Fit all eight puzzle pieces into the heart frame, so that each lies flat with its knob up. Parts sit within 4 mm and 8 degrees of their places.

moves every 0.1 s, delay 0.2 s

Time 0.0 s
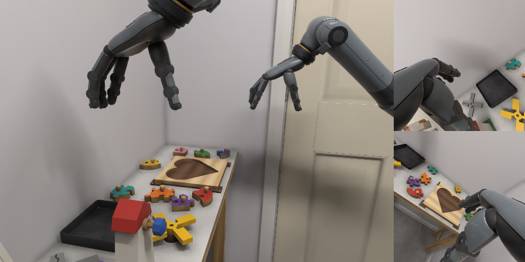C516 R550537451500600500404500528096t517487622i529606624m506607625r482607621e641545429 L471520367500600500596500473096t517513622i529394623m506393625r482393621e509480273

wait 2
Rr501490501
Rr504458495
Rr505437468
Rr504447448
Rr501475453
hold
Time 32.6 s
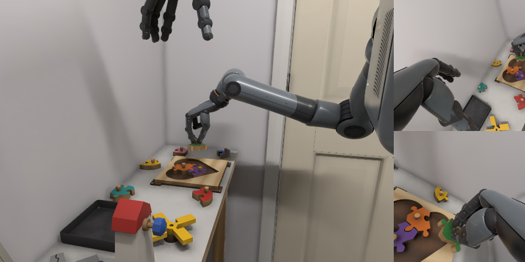C516 R496571479494600493403496525002t517536623i524554625m506554625r486543556e604544449 L487493393500600500576500435096t517513622i529394623m506393625r482393621e480453292

R496499484501457506500
R497499484501457506500e481489514
R497499484501457506500
R496500483501457506500
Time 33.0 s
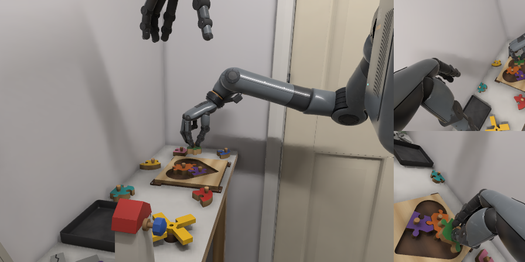C516 R494571472491599491408488463002t517536623i524554625m506554625r486543556e601537456 L487493393500600500576500435096t517513622i529394623m506393625r482393621e480453292

R495499484502457506500
R496499483503457506500
R496499483503456507500
R496499483503457507500
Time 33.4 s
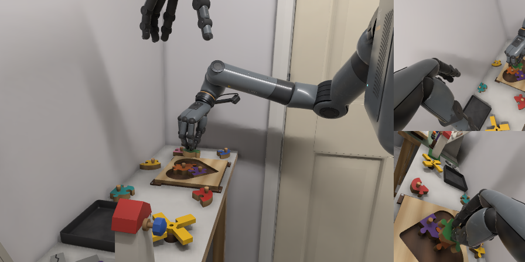C516 R492571464488599489450484415002t517536623i524554625m506554626r486543556e588533460 L487493394500600500576500435096t517513622i529394623m506393625r482393621e480453292

R496499483504457507500
R496499483504458507500e465484500
R496500484504460507500e471476505
R497501486504464506500e476473507
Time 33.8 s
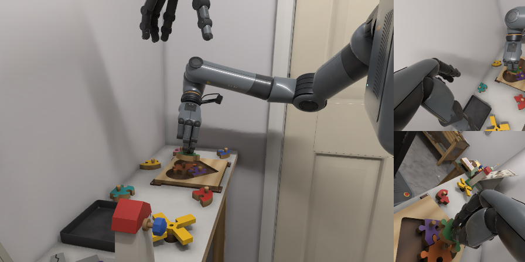C516 R490571457485598485512487402002t517536623i524554625m506554626r486543556e573528460 L487493394500600500576500435096t517513622i529394623m506393625r482393621e480453292

R498505490504473505500e483480505
R499508493502482503500e488491500
R500512497501491502500
R499513499t500506498i500497499m500495497
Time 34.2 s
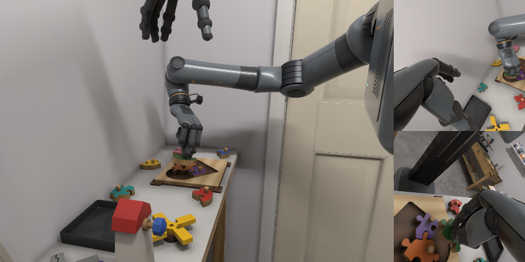C516 R489574452484597484553494416002t517536623i524554625m506554626r486543556e565520462 L487493393500600500576500435096t517513622i529394623m506393625r482393621e480453292

R500509500r500499501
hold
Rt500507498m500496498
hold
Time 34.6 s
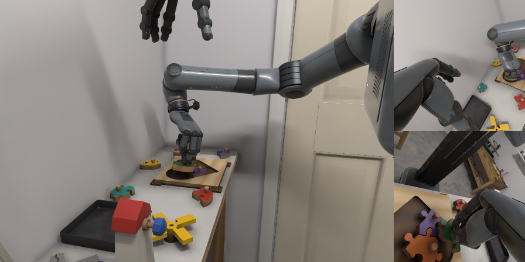C516 R489577452484597484554495416003t517535623i524554625m506553625r486542557e564521461 L487493394500600500576500435096t517513622i529394623m506393625r482393621e480453292

R500500500
R500502500497497501500
R500503501494494501500t501508498m500495498
R500504501496495501500
R500504500
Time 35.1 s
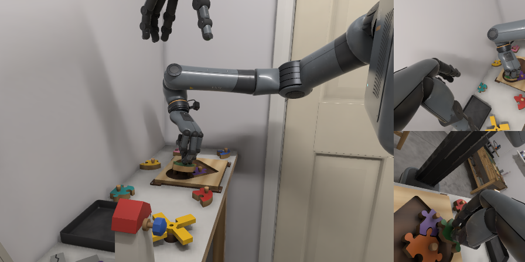C516 R489577452484596479558492419003t517535623i524554625m506554625r487542557e563521461 L487493393500600500576500435096t517513622i529394623m506393625r482393621e480453292

R500504500500499500500t500508498
R500504500
R500504500
R500505501
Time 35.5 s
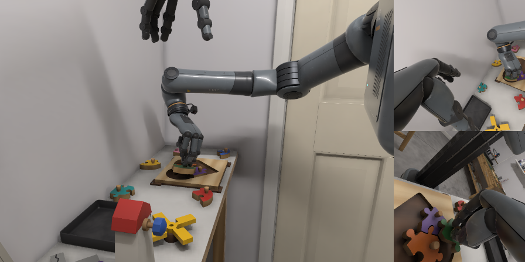C516 R489579452484596478560491420002t517535624i524555625m506554625r487542557e562521460 L487493393500600500576500435096t517513622i529394623m506393625r482393621e480453292

R499504501
R499504500501500500500
R499503499504500497500
R498503498507501494500
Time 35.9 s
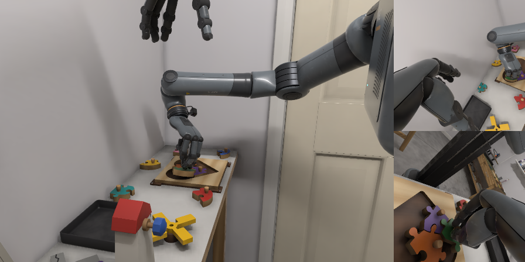C516 R488581452484596478560491420002t517535624i524555625m506554625r487542557e561521459 L487493393500600500576500435096t517513622i529394623m506393625r482393621e480453292

R497503496508501492500
R496503496508501492500
R497504496508501493500e487492496
R497503496507501494500e488490497
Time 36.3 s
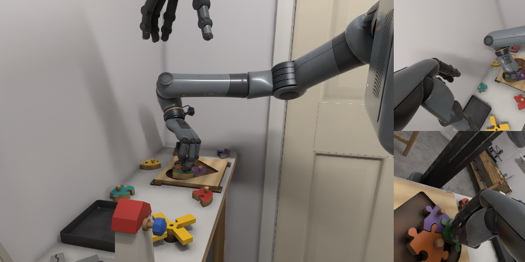C516 R488583451493599487558493419002t517535624i524555625m506554625r487542557e556521457 L487493393500600500576500435096t517513622i529394623m506393625r482393621e480453292

R499502498504501496500e492493498
R500501499
hold
hold
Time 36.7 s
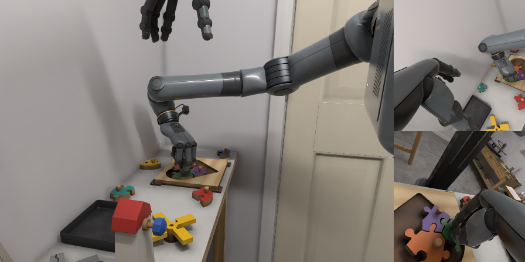C516 R487584450500600494557495418002t517535624i524555625m506554625r487542557e553518456 L487493393500600500576500435096t517513622i529394623m506393625r482393621e480453292

Rt500504499i500498500m500497499
R500501500t500501500i500499500m500499500
Rt500499500i500501500m500501500
Rt500498500i500502500m500502500
Rt500498500i500503500m500502500
R500499500t500497500i500503500m500503500
R500492500t500493500i501508500m500511499r500499503
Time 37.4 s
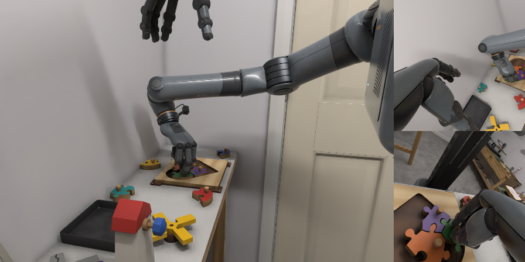C516 R487584450500600494557495418006t517533624i524556625m506555626r487542557e553518456 L487493393500600500576500435096t517513622i529394623m506393625r482393621e480453292

R501484499t500490500i501512500m500514499r500499505
R505482493501499500500t500493500m500511500r500498506e508492511
R510485485501497500500t500497500m500505500r500499506e511491514
R516490473501494500500r500499505e515496512
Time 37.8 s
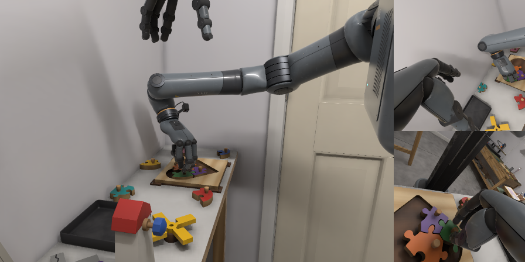C516 R487580450500600495557495418024t517526624i525566625m506567625r487541561e555516458 L487493393500600500576500435096t517513622i529394623m506393625r482393621e480453292

R522495463502492500500r500500503
R525499459502491500500
R525501461502491500500
R519505469501494500500
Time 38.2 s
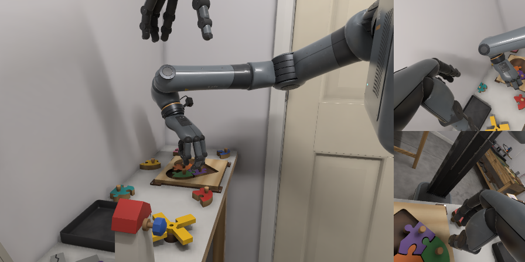C516 R494576437500600498564498423029t517524624i526570625m506569625r487540566e562516462 L487493394500600500576500435096t517513622i529394623m506393625r482393621e480453292

R512508479500496499500
R506506490500498499500
hold
hold
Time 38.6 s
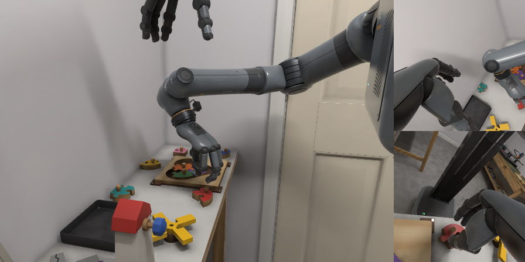C516 R501578425500600500571500429029t517524624i526570625m506569625r487540566e564519462 L487493393500600500576500435096t517513622i529394623m506393625r482393621e480453292

hold
R501507499t500506500i499493500m500494500
R501514498
R501515499499500500500i499493500m500494500
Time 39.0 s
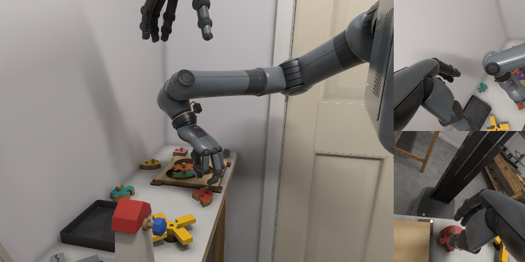C516 R502579425500600500571500429027t517525624i525569625m506568625r487540566e564519462 L487493393500600500576500435096t517513622i529394623m506393625r482393621e480453292

R500512500t500505500i499493500m500494500
R500508500t500505500i499493500m500494500
R500504500t500505500i499492500m500494500
Rt500505500i499492499m500494500
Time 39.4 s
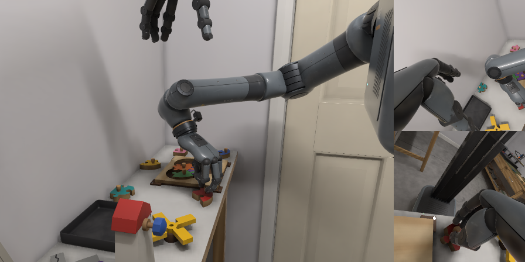C516 R502585425500600499571499429009t517533624i524558626m506559625r487540566e564521461 L487493394500600500576500435096t517513622i529394623m506393625r482393621e480453292

Rt500505500m500494500
Rt500502499i500497499m500499499
Rt500507498i500496499m500498498r500500499
Rt501510496i500495498m500496497r500500497
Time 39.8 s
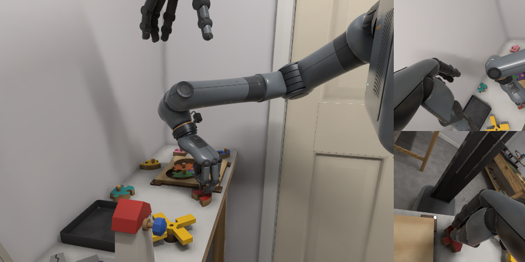C516 R502585425500600499571499429004t517535625i524553625m506556626r487540566e564521461 L487493393500600500576500435096t517513622i529394623m506393625r482393621e480453292

Rt501511497
R501496500i500494498m500494498r500500497
R501491500r500500497
R500484500
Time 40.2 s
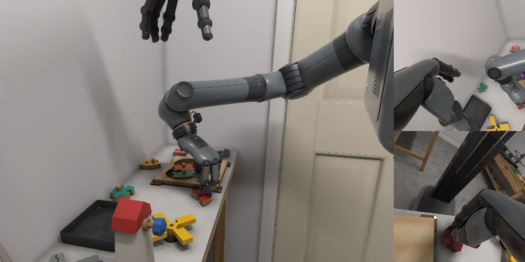C516 R502585425500600499571499429002t517536624i524552625m506556625r487540563e564521461 L487493393500600500576500435096t517513622i529394623m506393625r482393621e480453292

R500481500t501510497m500494497r500500497
R500487500
Rr500501497
hold
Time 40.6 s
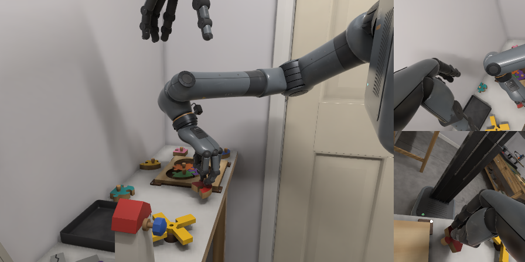C516 R502578425500600499571499429001t517536624i524552625m506556625r487540560e565519462 L487493393500600500576500435096t517513622i529394623m506393625r482393621e480453292

hold
R498489503501506500500i500496499r500501498
R496479507501514499500
R494482512502524499500e511490511
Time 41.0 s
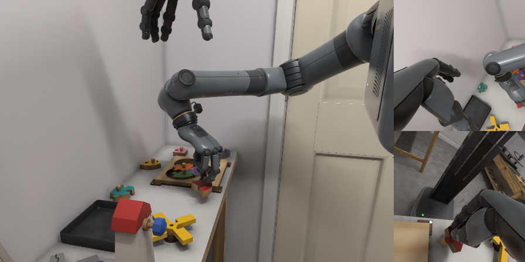C516 R501577425500600499568499427001t517536624i524552625m506556625r487541558e565519463 L487493393500600500576500435096t517513622i529394623m506393625r482393621e480453292

R492491517502533499500
R490496521503539499500
R490499522503542499500
R489500522504543500500
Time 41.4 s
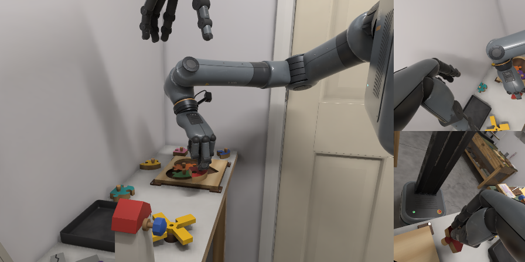C516 R498571432503600502529502404001t517536624i524552625m506556625r487542556e572516467 L487493393500600500576500435096t517513622i529394623m506393625r482393621e480453292

R489500522505543501500
R489500522505544501500
R489500522505543501500
R489500522506543502500
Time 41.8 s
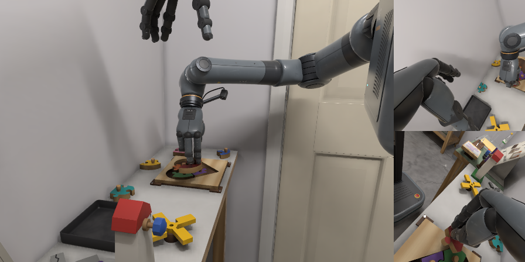C516 R494571442506600506466508406001t517536624i524552625m506556625r487542556e583515470 L487493393500600500576500435096t517513622i529394623m506393625r482393621e480453292

R489500522507543503500
R489500522507543503500
R489500522507543503500
R488500522508543504500
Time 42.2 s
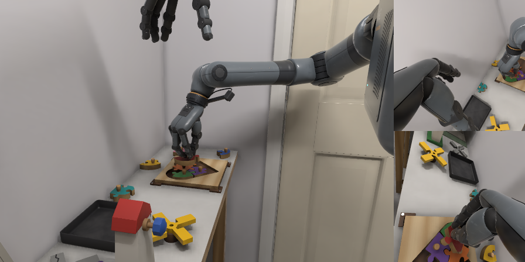C516 R489571452510599510417514446001t517536624i524552625m506556625r487542556e591513472 L487493393500600500576500435096t517513622i529394623m506393625r482393621e480453292

R488501521508544505500
R489501521508543505500
R489500522509542504500
R489500521509540504500
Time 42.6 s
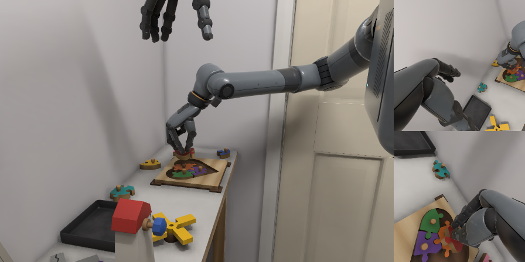C516 R485571462512598513401511508001t517536624i524552625m506556625r487542556e592519469 L487493393500600500576500435096t517513622i529394623m506393625r482393621e480453292

R489502518509536505500
R492506514508528504500
R495510509506519502500
R498513504503510501500
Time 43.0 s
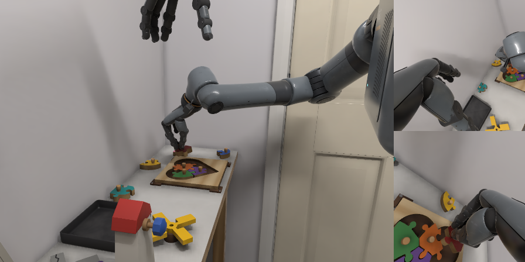C516 R481572470514598516418502557001t517536624i524552625m506556625r487542556e584527464 L487493393500600500576500435096t517513622i529394623m506393625r482393621e480453292

R499515501e497503497
R500510500
R500503500
hold
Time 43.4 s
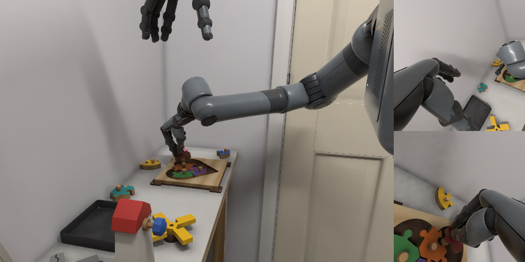C516 R480578471515597518424500565001t517536624i524552625m506556625r487542556e581528462 L487493394500600500576500435096t517513622i529394623m506393625r482393621e480453292

hold
hold
R500502499501497501500
R500503499501496503500
R500504499501498503500
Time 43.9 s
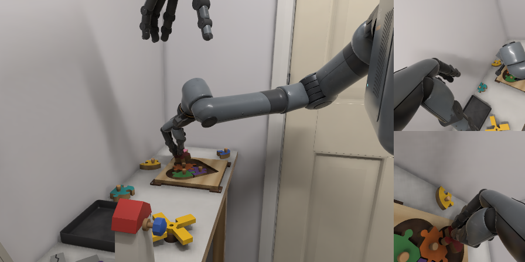C516 R480578471514597518422499563001t517536624i524552625m506556625r487542556e582529462 L487493393500600500576500435096t517513622i529394623m506393625r482393621e480453292

R500504500501502502500
R500505500
R499504500
R500505500
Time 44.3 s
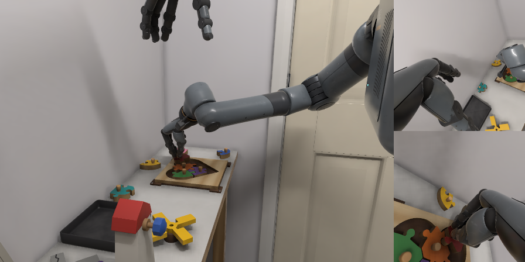C516 R480580471512597520423496563001t517536624i524552625m506556625r487542556e583530462 L487493393500600500576500435096t517513622i529394623m506393625r482393621e480453292

R501504500499498500500
R502504500498498501500
R503503501496499503500
R503503502493499507500
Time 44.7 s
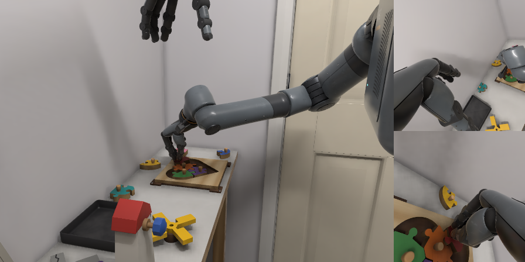C516 R480582471510598518421497562001t517536624i524552625m506556625r487542556e584530462 L487493393500600500576500435096t517513622i529394623m506393625r482393621e480453292

R504503503490499509500
R504503504490501509500
R503503504492502508500
R501502503495501505500
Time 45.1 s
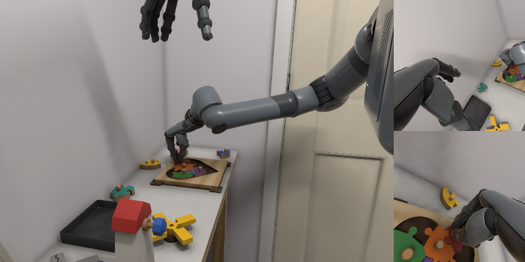C516 R482583472498600505422495563001t517536624i524552625m506556625r487542556e591530462 L487493394500600500576500435096t517513622i529394623m506393625r482393621e480453292

hold
hold
hold
R500501499t501505498i500498499m500497498
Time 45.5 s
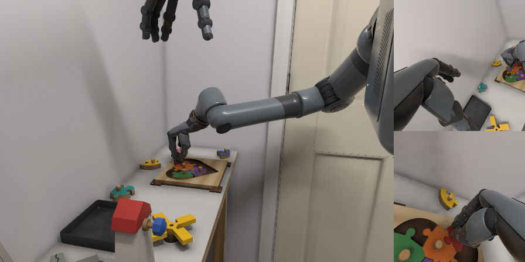C516 R482584472495600502423495563001t517536624i524552625m506556625r487542556e593531462 L487493393500600500576500435096t517513622i529394623m506393625r482393621e480453292

Rt501500500i500501500m500499500
Rt500499500m500501500
R500501500t500498500i500502500m500502500
Rt500498500i500502500m500502500
R501499500t500497500i500503500m500503500
R501492500t500492500i501516501m500508500r500499504
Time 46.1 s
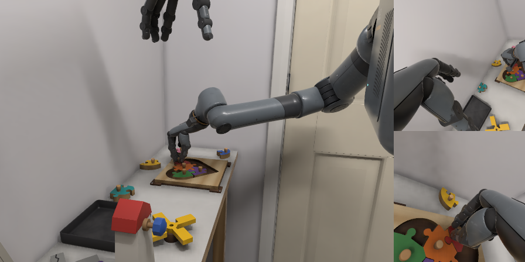C516 R481584472495600502423495563006t517534624i524553625m506558625r487542556e593531462 L487493393500600500576500435096t517513622i529394623m506393625r482393621e480453292

R500484502500502500500t500489500i502516501m500511500r500498506
R500482509500508500500t500493500i501513500m500508500r500498506
R500484518499517500500i500504499r500499506e491497501
R499489533498530499500e480501498
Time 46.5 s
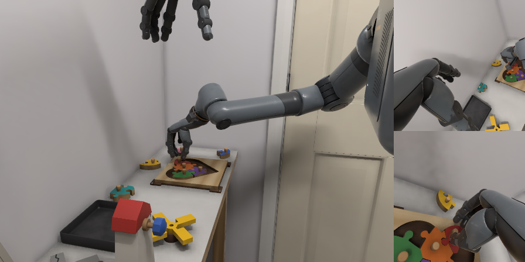C516 R482579474495600502426495567027t517525624i525569626m506568625r487540562e593530463 L487493393500600500576500435096t517513622i529394623m506393625r482393621e480453292

R499494546497540498500r500500503e469504493
R499498551498545498500e461503490
R499500550499545497500
R500504539499536498500
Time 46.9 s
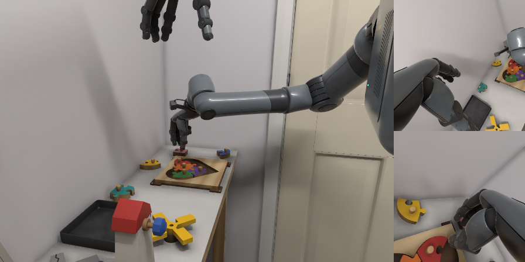C516 R482576491498600500470499595028t517524624i526569625m506569625r487540566e582530461 L487493394500600500576500435096t517513622i529394623m506393625r482393621e480453292

R500507525500524498500r500500501
R501506513501512499500
hold
hold
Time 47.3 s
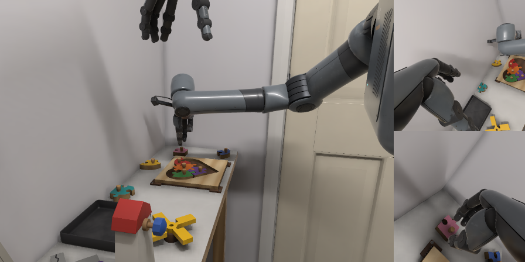C516 R482578503500600499508501600028t517524624i526569625m506569625r487540567e569530457 L487493393500600500576500435096t517513622i529394623m506393625r482393621e480453292

hold
R499507501t500504500i500496500m500496500
R498514502t500506500i499494500m500494500
R499516501i499494500m500494500
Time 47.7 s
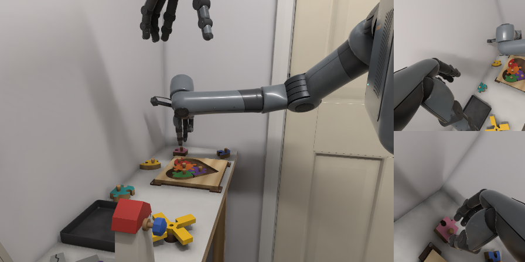C516 R483579504500600500509500600027t517525624i525568625m506568625r487540567e569530457 L487493393500600500576500435096t517513622i529394623m506393625r482393621e480453292

R500512500t500505500i499494500m500494500
R500508499t500505500i499494500m500494500
R500504500t500505500i499493500m500494500
Rt500505499i499493499m500493499
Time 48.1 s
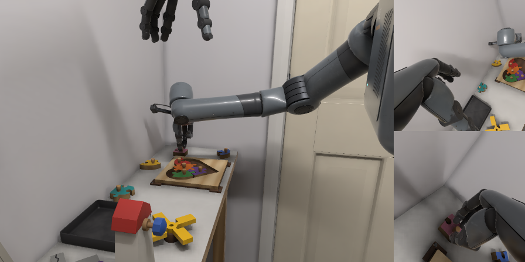C516 R482585504500600500509500600013t517532624i525561625m506561625r487540567e568531455 L487493394500600500576500435096t517513622i529394623m506393625r482393621e480453292

Rt500505499i499493499m500493499
Rt500501499i500497499m500499499
Rt500505499i500498499m500499499r500501499
Rt501510497i500497499m500497498r500500497
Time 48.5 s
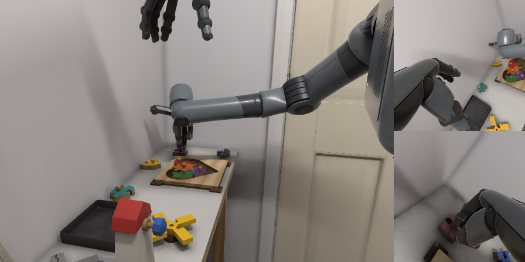C516 R482585504500600500509500600004t517534624i524554625m506555625r487540567e568531455 L487493393500600500576500435096t517513622i529394623m506393625r482393621e480453292

R500499500
R500495500i500495498m500495498r500500497
R500490500r500500497
R500485500r500500497
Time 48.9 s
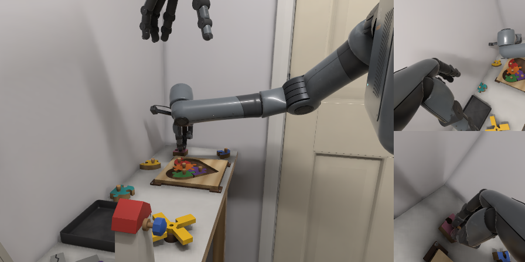C516 R482585504500600500509500600002t517536623i524555625m506556625r487540564e568531456 L487493393500600500576500435096t517513622i529394623m506393625r482393621e480453292

R501482500r500500497
R500487499
Ri500496499r500500497
R500499500
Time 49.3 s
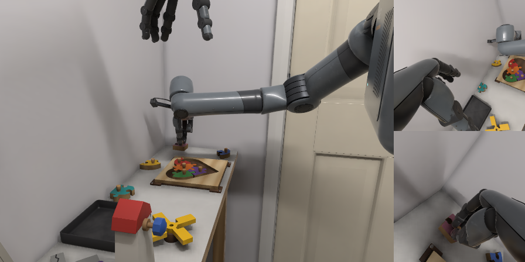C516 R482578504500600500509500600002t517536623i524554624m506556625r487540560e569530457 L487493393500600500576500435096t517513622i529394623m506393625r482393621e480453292

hold
R501498499500499500500r500501499
R504489493501496499500e509498506
R509480485502492498500e518498510
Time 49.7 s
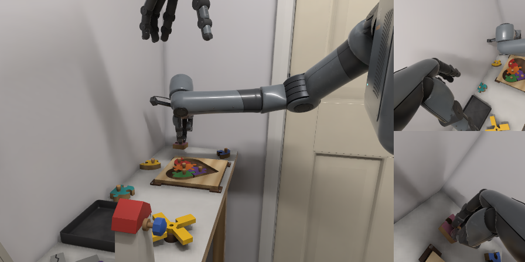C516 R482578504500600500508500600002t517536623i524554625m506556625r487540558e569530457 L487493394500600500576500435096t517513622i529394623m506393625r482393621e480453292

R515483473503485497500r500501499
R520490463504480496500
R524497455504476495500
R525500452504474493500
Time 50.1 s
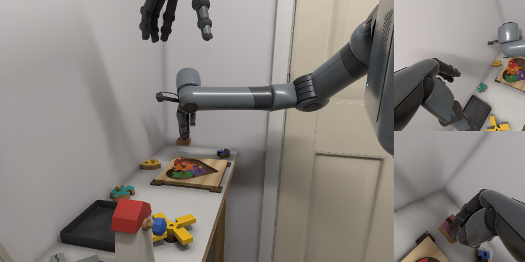C516 R488571493504600505488495599002t517536623i524554625m506556625r487542557e580530461 L487493393500600500576500435096t517513622i529394623m506393625r482393621e480453292

R526501450504473492500e535496507
R526501451504473492500e531492507
R525502454503475492500e526492506
R522503459502478492500
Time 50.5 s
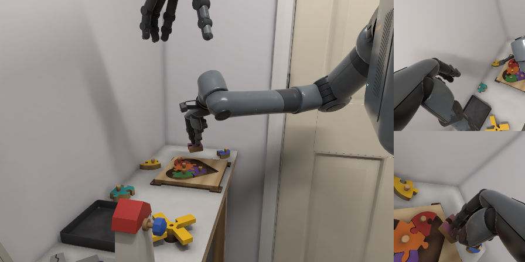C516 R500571470511598516446492584002t517536623i524554625m506556625r487542557e595529463 L487493393500600500576500435096t517513622i529394623m506393625r482393621e480453292

R517506468501483493500
R511509478500488495500
R505512489500494497500
R501513497
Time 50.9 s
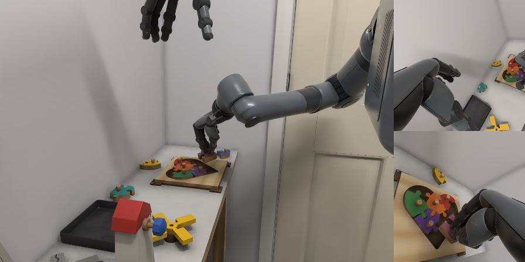C516 R506573459515597520429496571002t517536623i524554625m506556625r487542557e601528464 L487493393500600500576500435096t517513622i529394623m506393625r482393621e480453292

R500509500
hold
hold
R500500500
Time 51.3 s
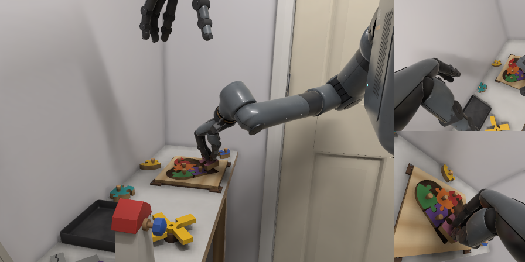C516 R506577458515597520428497569002t517536623i524554625m506556625r487542557e602529463 L487493393500600500576500435096t517513622i529394623m506393625r482393621e480453292

R500500500500499500500
R500501501500497501500
R501503502500496502500
R500504502
R499504500500500501500
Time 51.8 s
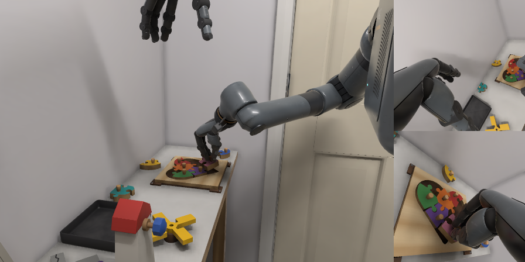C516 R506578459513597521426496567002t517536623i524554625m506556625r487542557e603528464 L487493393500600500576500435096t517513622i529394623m506393625r482393621e480453292

R499504500
R499505499
R500505499
R500504499500501500500
